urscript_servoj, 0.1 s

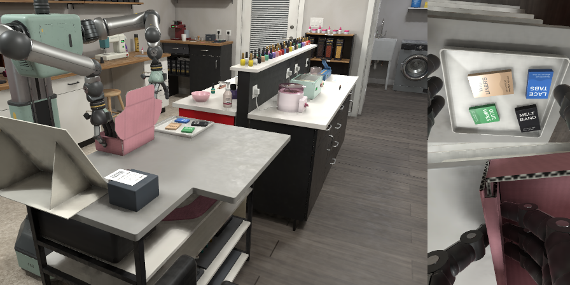R joints 93 32 -114 111 -66 -15 76, 497 -140 45, 17 0 -99, 0 100 0, 4, tips 0 -12 144, 23 9 146, 0 9 147, -23 10 146. L joints 109 53 -116 117 -73 1 61, 484 277 140, 8 -1 -100, 1 100 -1, 112, tips 0 66 145, 23 -64 147, 0 -64 146, -23 -64 147. Torso joints 741. Base. Camera 1515 -1192 588, -41 84 -36, 90 44 1
servoj([1.6219, 0.5609, -1.9811, 1.9301, -1.1514, -0.2566, 1.3311]) # right
rq_move(248) # right
set_thumb([0.000, -0.012, 0.144]) # right
set_index([0.023, 0.009, 0.146]) # right
set_middle([0.000, 0.009, 0.147]) # right
set_ring([-0.023, 0.010, 0.146]) # right
servoj([1.9031, 0.9336, -2.0235, 2.0399, -1.2769, 0.0236, 1.0665]) # left
rq_move(28) # left
set_thumb([0.000, 0.066, 0.145]) # left
set_index([0.023, -0.064, 0.147]) # left
set_middle([0.000, -0.064, 0.146]) # left
set_ring([-0.023, -0.064, 0.147]) # left
set_torso([0.741])
set_base([0.000, 0.000, 0.0000])

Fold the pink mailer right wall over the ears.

servoj([1.6243, 0.5840, -1.9845, 1.9511, -1.1530, -0.2629, 1.3268]) # right
rq_move(255) # right
set_thumb([0.000, 0.008, 0.134]) # right
set_index([0.023, -0.002, 0.142]) # right
set_middle([0.000, -0.006, 0.140]) # right
set_ring([-0.023, 0.000, 0.142]) # right
servoj([1.9037, 0.9332, -2.0233, 2.0418, -1.2776, 0.0231, 1.0686]) # left
rq_move(27) # left
set_base([0.004, 0.007, -0.0002])
